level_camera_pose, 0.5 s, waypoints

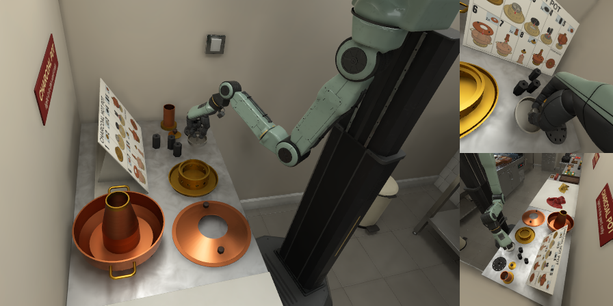R -19 850 1131, 6 100 -1, -98 6 21, 1, tips 19 41 148, 22 70 150, 8 52 83, -13 49 73. Camera 942, 9 63 77, 99 -14 0
R495712533506600499402506521001t500500500i500500500m500500500r500500500

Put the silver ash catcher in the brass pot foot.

R496704504505600499402505521000t501512496i502488496m500501494r500502496
